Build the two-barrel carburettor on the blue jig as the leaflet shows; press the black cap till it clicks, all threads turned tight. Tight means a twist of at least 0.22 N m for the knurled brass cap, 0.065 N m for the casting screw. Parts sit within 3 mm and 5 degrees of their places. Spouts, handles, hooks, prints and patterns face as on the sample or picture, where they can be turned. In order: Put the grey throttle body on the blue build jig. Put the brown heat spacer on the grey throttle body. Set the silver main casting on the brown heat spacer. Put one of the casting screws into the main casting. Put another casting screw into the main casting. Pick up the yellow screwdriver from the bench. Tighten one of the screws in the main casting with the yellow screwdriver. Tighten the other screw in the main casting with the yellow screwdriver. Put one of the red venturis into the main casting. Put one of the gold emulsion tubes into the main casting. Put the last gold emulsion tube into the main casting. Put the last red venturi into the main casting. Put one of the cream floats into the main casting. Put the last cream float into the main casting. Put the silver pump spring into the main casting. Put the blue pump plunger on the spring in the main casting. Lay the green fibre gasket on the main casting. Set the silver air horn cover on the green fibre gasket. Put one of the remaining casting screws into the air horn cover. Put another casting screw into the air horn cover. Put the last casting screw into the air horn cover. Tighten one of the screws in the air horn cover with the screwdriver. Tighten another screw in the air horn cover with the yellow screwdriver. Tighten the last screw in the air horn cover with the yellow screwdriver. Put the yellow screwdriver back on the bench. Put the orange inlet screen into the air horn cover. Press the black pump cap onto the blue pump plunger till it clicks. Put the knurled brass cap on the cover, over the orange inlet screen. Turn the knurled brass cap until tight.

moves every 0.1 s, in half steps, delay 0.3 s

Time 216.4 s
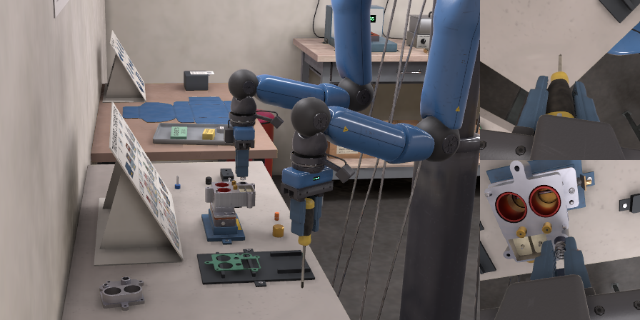C517 R506648709500600500488500599014e580598738 L537639598500600500580500560029e607599632

hold
hold
R500506500
R500512500
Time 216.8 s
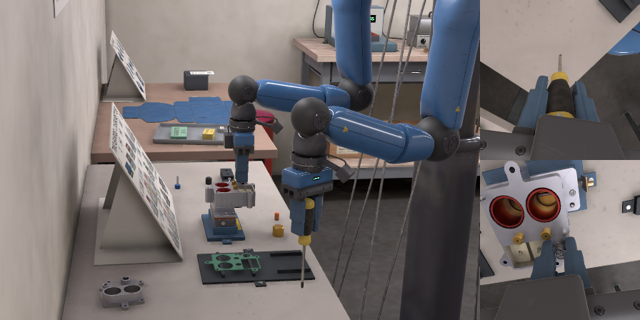C517 R506651709500600500488500599014e581598738 L537639598500600500580500560029e607599632

hold
hold
hold
R502500500500500500507
hold
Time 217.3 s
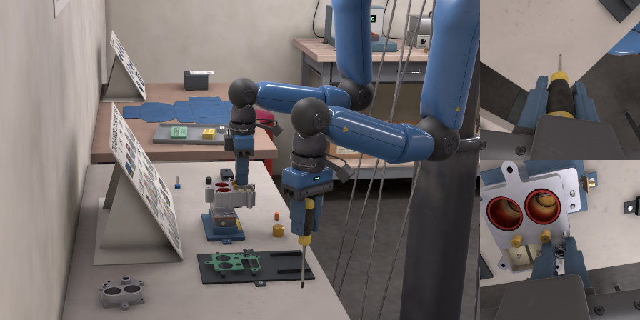C517 R506652709500600500488500599014e581598738 L537639598500600500580500560029e607599632

R500500500
hold
hold
hold
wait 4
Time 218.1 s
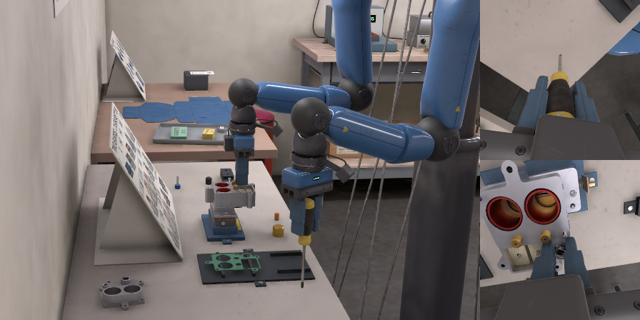C517 R506652709500600500488500599014e581598738 L537639598500600500580500560029e607599632

R500490500
R500472500
R500466500
R500472500
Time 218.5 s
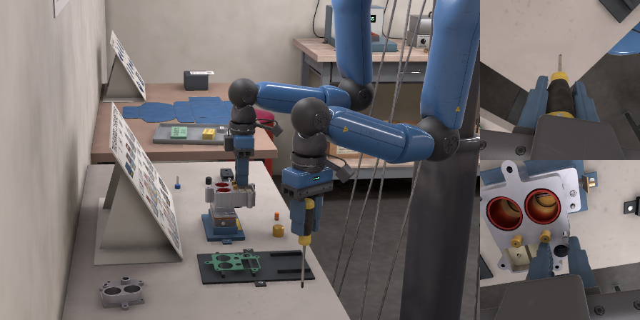C517 R507652709500600500488500599021e581598738 L537639598500600500580500560029e607599632

R500482500
R500490500
R502496500
hold
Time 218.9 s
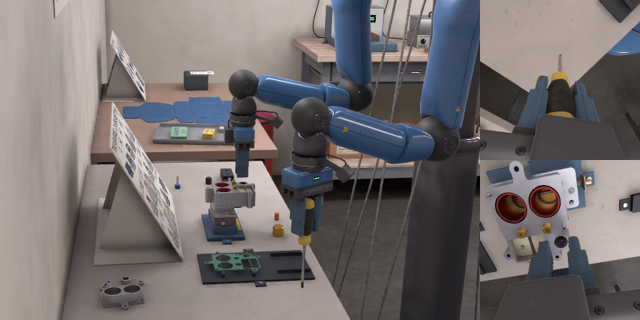C517 R506646709500600500488500599021e580599738 L537639598500600500580500560029e607599632

hold
hold
R484506525500500500505
R463512551
R445518575
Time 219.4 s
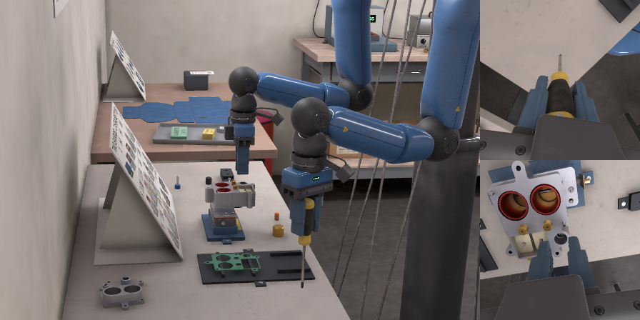C517 R507645709500600500488500599021e580599738 L537639598500600500580500560029e607599632

R432524595
R428528604
R428526606
R428526606502498500500
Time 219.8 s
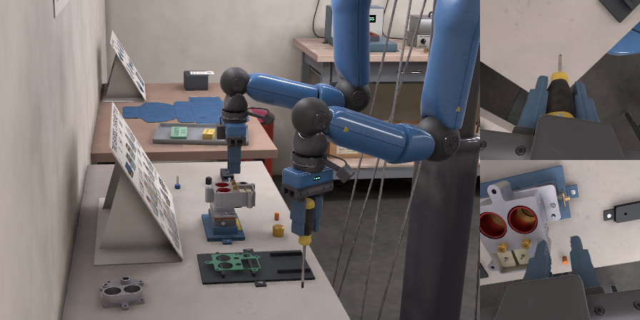C517 R498648721500600500488500599026e574599733 L537639598500600500580500560029e607599632

R428526604
R426526604
R426524604
R431524601
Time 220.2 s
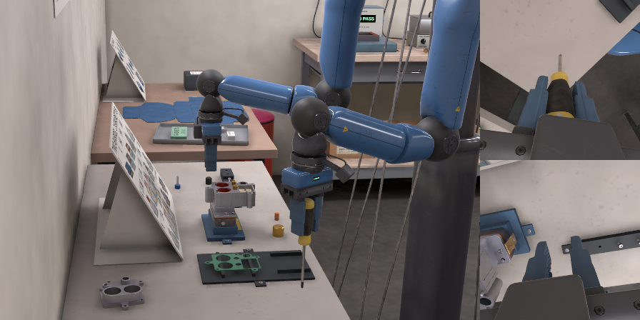C517 R482655744501600499487501599026e558599734 L537639598500600500580500560029e607599632

R438522590
R453516569
R467508546
R481504526
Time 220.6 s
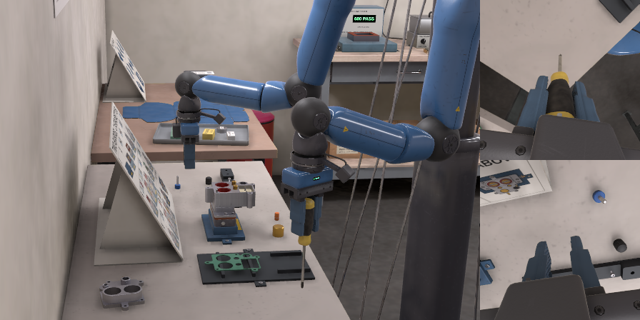C517 R467660766501600500487501599026e540595742 L537639598500600500580500560029e607599632

R488502516
R493502511
R496500507
hold
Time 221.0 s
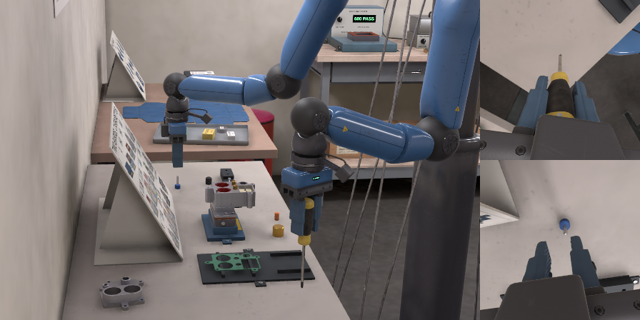C517 R461662775501600500487500599026e534592746 L537639598500600500580500560029e607599632

R498500500
hold
R500500500
R502504500
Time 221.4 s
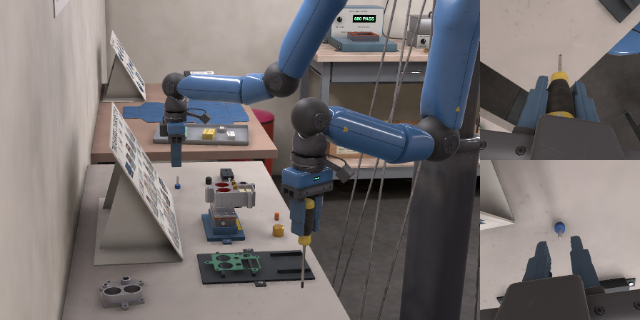C517 R459663777500600500487500599026e532592747 L537639598500600500580500560029e607599632

R500524500
R500546498
R498550500
R498540500
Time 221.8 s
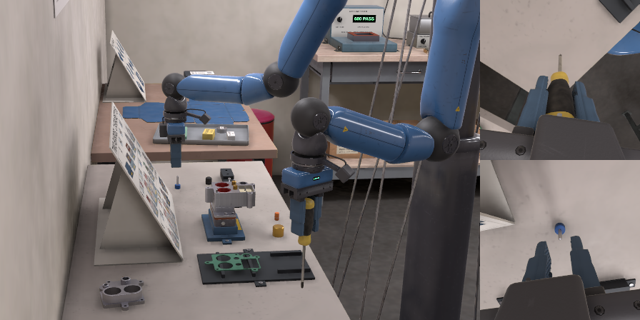C517 R459663777500600500487500599026e532592747 L537639598500600500580500560029e607599632

R500522500
hold
R502498500500500502500
R502498500500500502474
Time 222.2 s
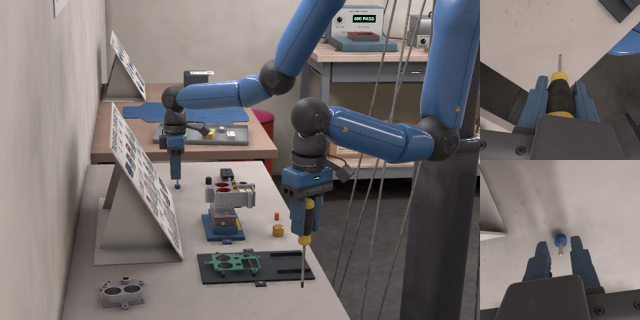C517 R459674777501600500487500599026e529590748 L537639598500600500580500560029e607599632

R500500500
hold
hold
R500500500
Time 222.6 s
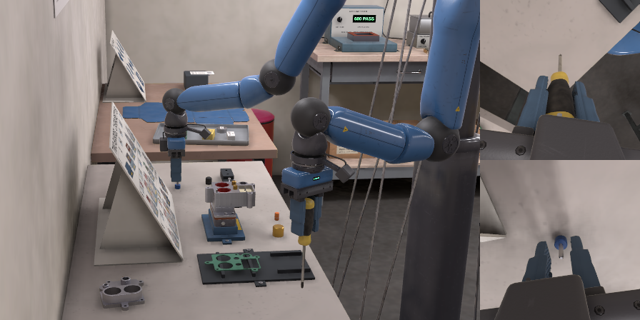C517 R459674777500600500487500599026e530590748 L537639598500600500580500560029e607599632

hold
hold
hold
hold
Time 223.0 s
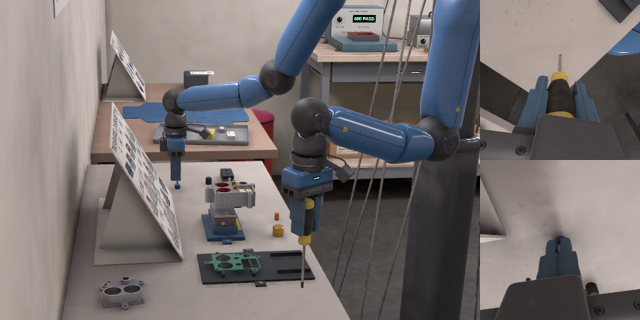C517 R459674777500600500487500599004e530590748 L537639598500600500580500560029e607599632

hold
R500490500
R503478497
R512458484
R525442465
R543442440
R559448417
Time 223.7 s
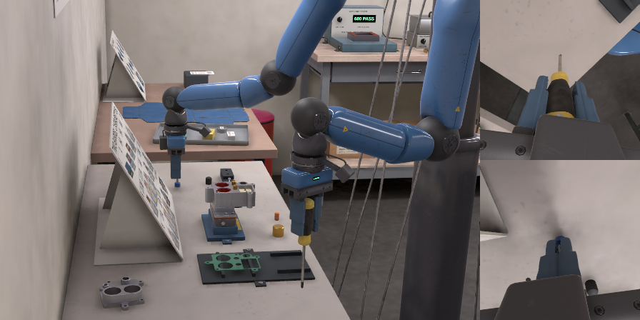C517 R460671776500600500487500599004e533592746 L537639598500600500580500560029e607599632

R565456407
R566460405
R566462405499500498500
R565464407
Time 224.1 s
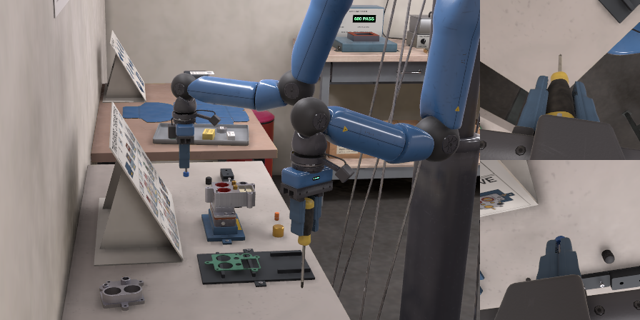C517 R470658762499600501487499599004e549598737 L537639598500600500580500560029e607599632

R567464407
R568462405
R566462403
R566464405
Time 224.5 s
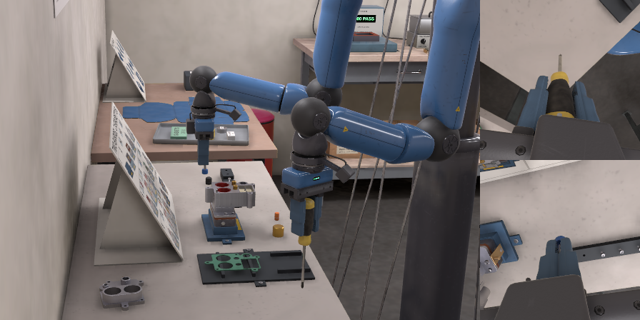C517 R482651744500600501487499599004e561599733 L537639598500600500580500560029e607599632

R559470415
R552480426
R538492445
R525502463
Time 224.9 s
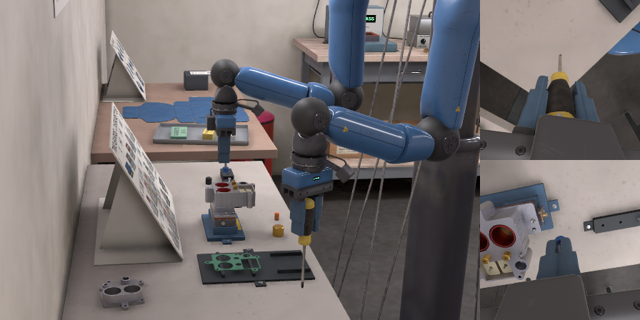C517 R498642721500600501487499599004e576599734 L537639598500600500580500560029e607599632

R513506478
R507510489
R503508495
R502506499
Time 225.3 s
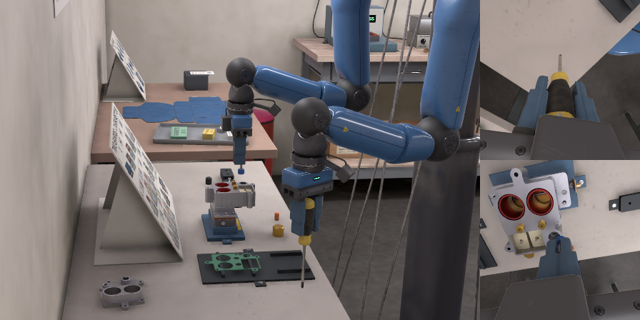C517 R506640710500600500487500599004e579599737 L537639598500600500580500560029e607599632

hold
hold
hold
R500510500500502500500
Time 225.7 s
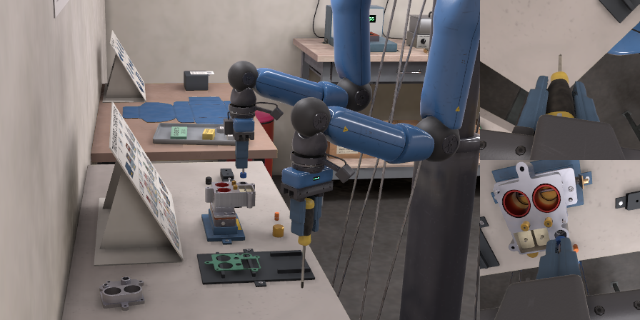C517 R506642709500600500487500599004e579599737 L537639598500600500580500560029e607599632

R500522500
R500522500
R500516500
hold
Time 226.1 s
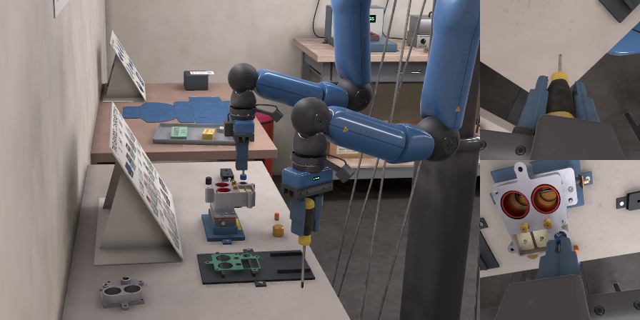C517 R506645709500600500488500599004e580599737 L537639598500600500580500560029e607599632

hold
hold
R500508500
R500512500
R500516500
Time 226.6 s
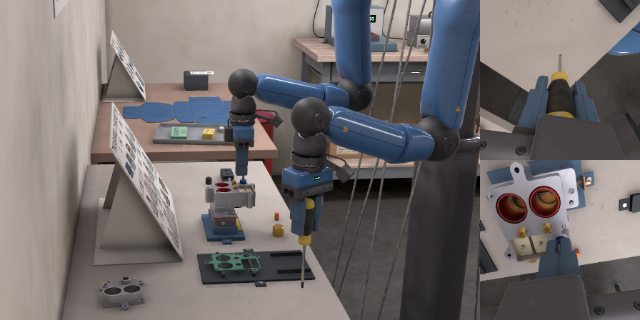C517 R506646709500600500488500599004e580599737 L537639598500600500580500560029e607599632

R502516500
R502514500
hold
hold
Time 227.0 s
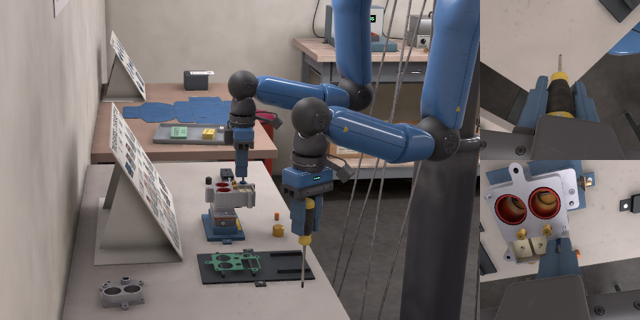C517 R506648709500600500488500599004e580598738 L537639598500600500580500560029e607599632

hold
R498504500500500500510
hold
hold
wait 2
